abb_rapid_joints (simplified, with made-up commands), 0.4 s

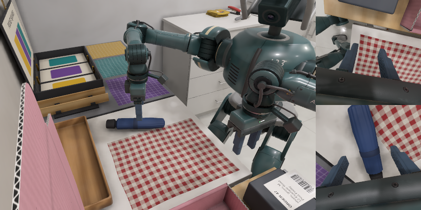R joints 106 57 -95 110 -79 95 -82, 426 -252 86, 0 0 -100, 71 70 0, 84. L joints 104 37 -84 113 107 -99 -33, 378 113 123, -1 1 -100, 93 -37 -1, 40. Torso joints 241. Base. Camera 833 230 553, -58 -57 -58, -69 72 0
T_ROB_R: MoveAbsJ [105.9,57.0,-95.4,109.6,-79.2,94.6,-81.8], v10, fine, tool0;
T_ROB_R: g_MoveTo 83.8;
T_ROB_L: MoveAbsJ [104.3,36.5,-84.3,113.5,106.6,-98.7,-33.2], v10, fine, tool0;
T_ROB_L: g_MoveTo 39.8;
Set_torso [241.4];
Set_base [0.0,0.0,0.0];

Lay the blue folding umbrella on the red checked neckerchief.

T_ROB_R: MoveAbsJ [101.0,57.9,-100.4,108.6,-84.8,87.1,-85.0], v200, fine, tool0;
T_ROB_R: g_MoveTo 81.5;
Set_base [-0.2,-0.1,0.0];
